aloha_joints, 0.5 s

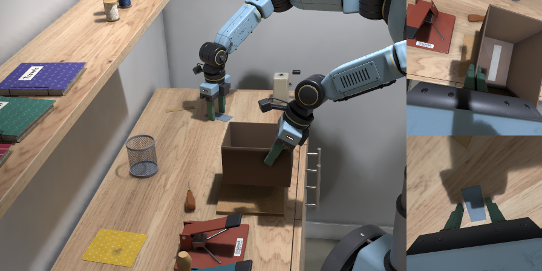R joints 86 76 -114 81 -87 62 75, 390 -550 12, 0 -1 -100, -93 -36 0, 52. L joints 107 0 -128 72 -71 34 21, 565 -69 142, 34 -33 -88, -71 -70 -1, 2. Torso joints 339. Camera 1313 828 893, -46 -73 -50, -82 56 -7
[1.862, 0.001, -2.236, 1.265, -1.237, 0.600, 0.371, 0.02, 1.494, 1.320, -1.988, 1.422, -1.520, 1.081, 1.302, 0.47, 0.339]

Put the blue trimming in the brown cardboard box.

[1.859, -0.001, -2.232, 1.258, -1.233, 0.605, 0.364, 0.00, 1.477, 1.309, -1.994, 1.409, -1.512, 1.059, 1.298, 0.42, 0.338]
